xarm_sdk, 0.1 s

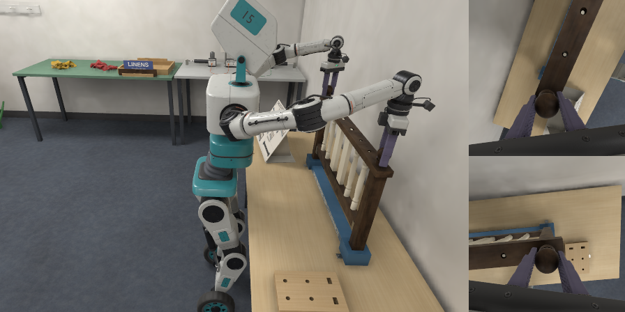R 544 -372 461, 0 1 -100, -25 -97 -1, 44. L 550 342 460, 0 0 -100, -86 -50 0, 44. Base. Camera 38 -1260 958, 1 87 -49, 100 0 3
right.set_servo_cartesian([543.9, -371.5, 461.0, -179.7, 0.2, -14.6])
right.set_gripper_position(291)
left.set_servo_cartesian([550.4, 342.4, 460.4, 179.9, 0.2, -59.8])
left.set_gripper_position(291)
base.move(0.0, 0.0, 0.0)

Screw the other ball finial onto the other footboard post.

right.set_servo_cartesian([543.9, -371.6, 460.1, -179.8, 0.4, -41.2])
right.set_gripper_position(224)
left.set_servo_cartesian([550.7, 342.6, 459.5, 179.9, 0.2, -86.5])
left.set_gripper_position(224)
